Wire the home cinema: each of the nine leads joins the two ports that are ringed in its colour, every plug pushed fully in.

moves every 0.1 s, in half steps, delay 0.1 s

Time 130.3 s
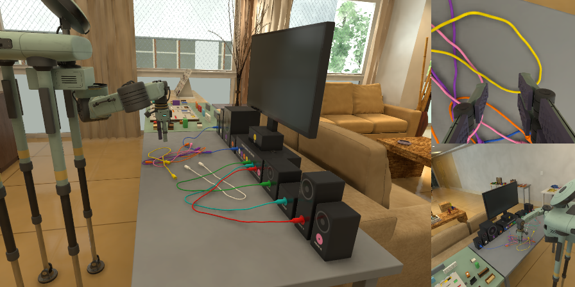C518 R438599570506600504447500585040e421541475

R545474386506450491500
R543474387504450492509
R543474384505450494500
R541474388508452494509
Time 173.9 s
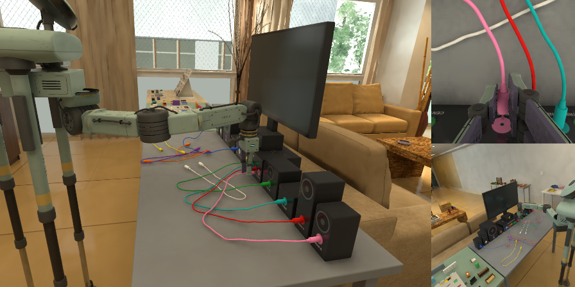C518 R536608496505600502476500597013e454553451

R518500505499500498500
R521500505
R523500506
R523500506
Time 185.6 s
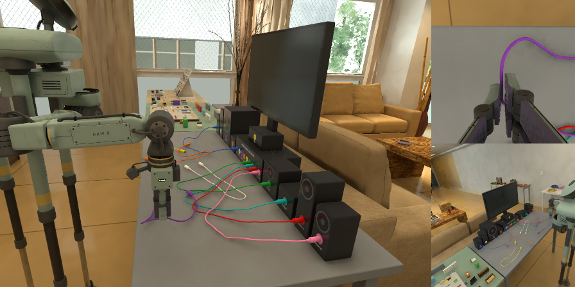C518 R467605408500600501477499597004e377552406

R518546446
R512528465497500500500
R507510483
R504502495
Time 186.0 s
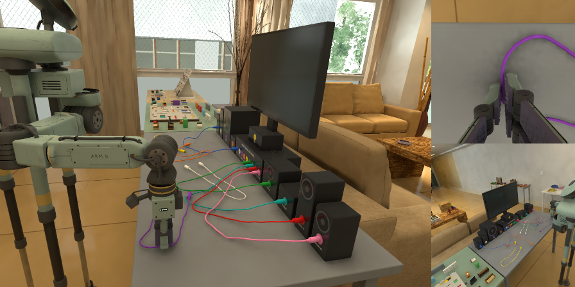C518 R469616395500600500477500597004e380558406

hold
hold
hold
hold
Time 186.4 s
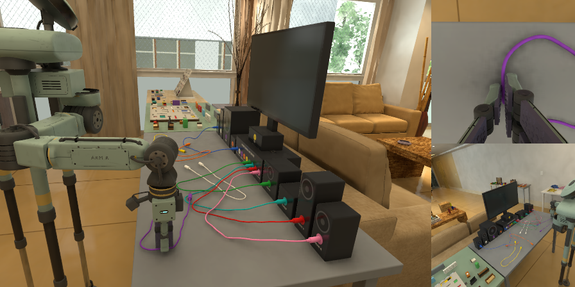C518 R470616395500600500477500597004e380558406

hold
R502500499500500500522
hold
hold
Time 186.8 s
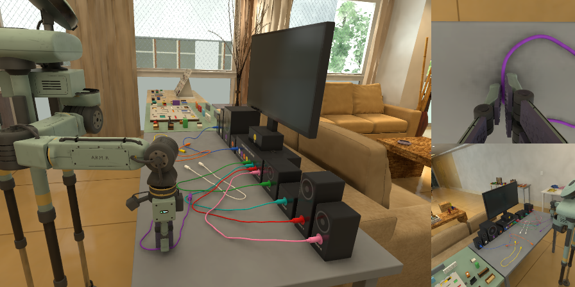C518 R470616394500600500477500597007e380558406

hold
hold
hold
R500498500
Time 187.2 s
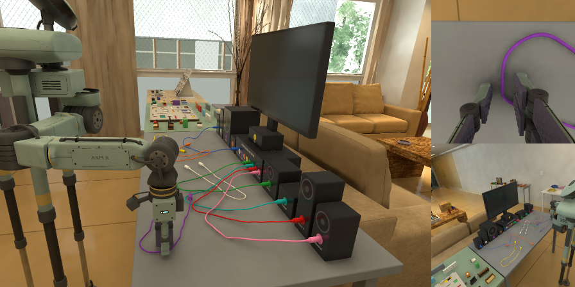C518 R470616394500600500477500597026e380558406

R501484502
R499466506e498476501
R497450527500504500500
R491446553500508500500
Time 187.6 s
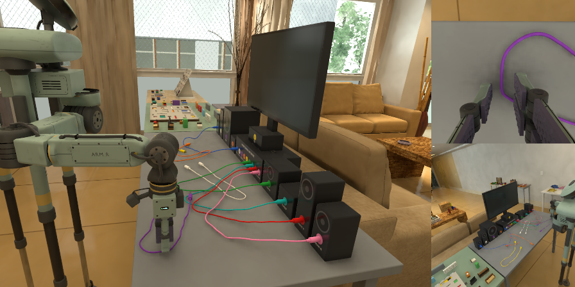C518 R470611396500600500478500598026e380554406

R488464587500512500500e487478502
R483486612500516500500e484484501
R481500623501518502500e493494500
R482502625503518500500e503494500
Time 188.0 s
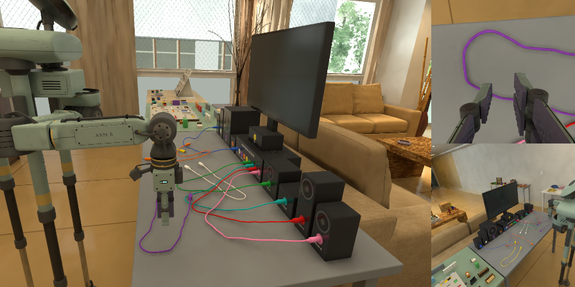C518 R467605413500600499486501599026e377551406

R483502629503518500500e514488502
R482500627501518502500e520490501
R482500627501518502500e534488503
R482502627503518500500e542488505
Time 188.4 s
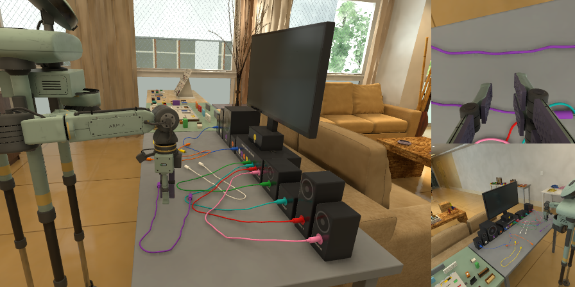C518 R463605443500600499501501600026e382548407

R483502626502518499500e552484508
R482500627502518499500e566480515
R482500627503518500500e576480518
R482500625503518500497e586480525
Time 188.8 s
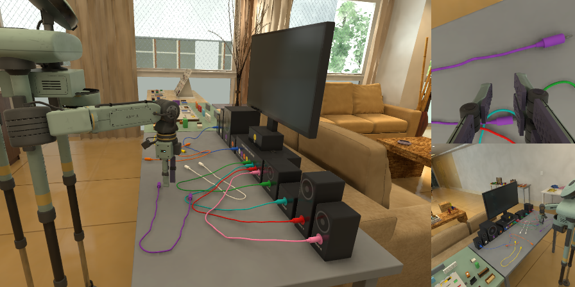C518 R460605467501600499513501599026e391544409

R483502626503518500500e595476534
R483502629503518500500e604472547
R483500626503518500500
R482500625500518500500
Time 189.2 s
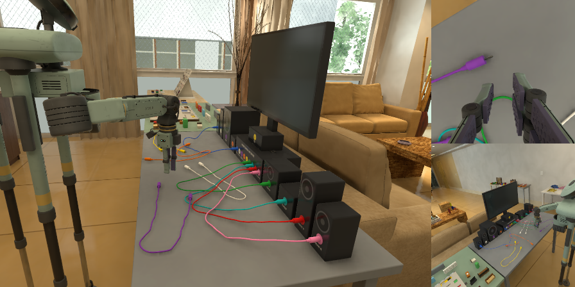C518 R455605498500600499528501596023e418537419

R482500625502518499500e607472584
R482500627503518500500e603472594
R483500626503518500500e603502601
R485500628503518500500e600520608
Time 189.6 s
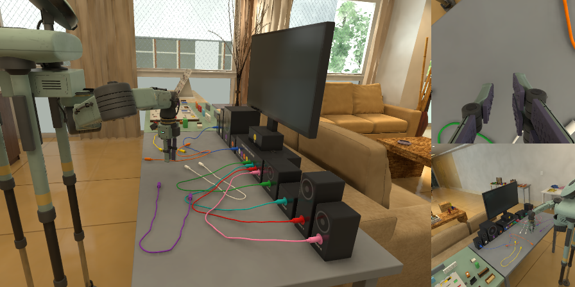C518 R451605525500600499541501591023e441533440

R484500624503516500500
R481500626502518499500
R482500627502518499500
R482500627502518499500e541490632
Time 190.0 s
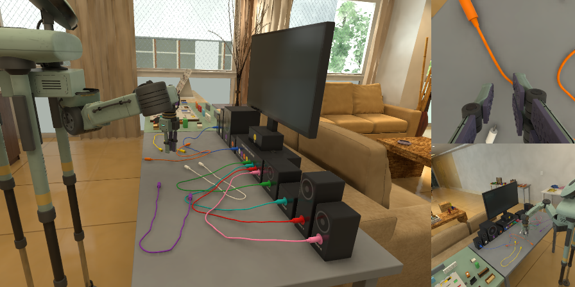C518 R448605552500600499553501585023e457533467

R483502622503518500500e527490625
R483502622503518500500e520498626
R486504612502520499500e511502614
R488508598502520499500e503502598
